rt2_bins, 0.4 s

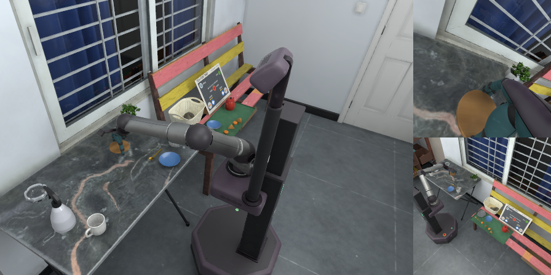R 616 224 855, 0 0 -100, 87 -50 0, 89, tips 15 -5 124, 24 99 126, 7 99 125, -10 43 56, -22 42 51. Base. Camera -206 992 1771, 33 -71 -62, -88 -47 7

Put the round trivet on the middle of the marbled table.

0 128 128 128 128 128 128 56 128 128 128 128 128 128 128 128 128 128 128 128 128 128 128 134 182 128
